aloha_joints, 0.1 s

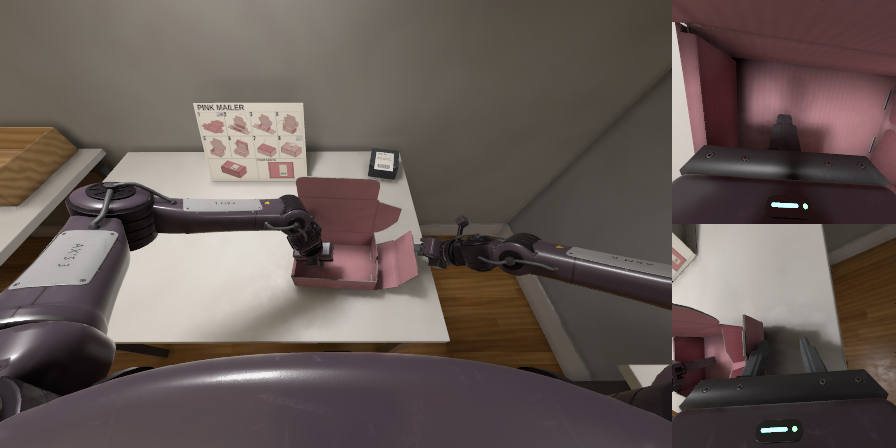R joints 80 75 -120 111 -14 -7 123, 467 -249 68, 47 40 -79, -4 -88 -47, 45. L joints 75 26 -108 93 -55 -18 150, 452 50 16, 13 -14 -98, -5 -99 13, 0. Torso joints 768. Base. Head 0 54. Camera 123 -2 689, 58 0 -81, 0 -100 0
[1.311, 0.460, -1.891, 1.621, -0.952, -0.314, 2.618, 0.00, 1.388, 1.315, -2.099, 1.942, -0.251, -0.125, 2.146, 0.41, 0.768, 0.000, 0.000, 0.000, 0.000, 0.948]

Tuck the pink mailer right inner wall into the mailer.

[1.291, 0.458, -1.904, 1.600, -0.918, -0.317, 2.595, 0.00, 1.398, 1.247, -2.109, 1.963, -0.245, -0.192, 2.198, 0.41, 0.767, 0.000, 0.000, 0.000, 0.001, 0.948]
